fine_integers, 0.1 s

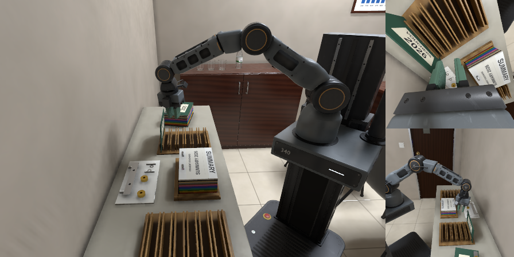R 363 -471 182, -14 1 -99, -40 91 7, 22. Base. Camera 908 212 569, -61 -64 -46, -72 70 -1
36302,-47053,18222,6219,-29367,-607,2188,0,0,0

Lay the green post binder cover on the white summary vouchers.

36555,-48512,18693,7668,-28104,694,2188,0,-1,0
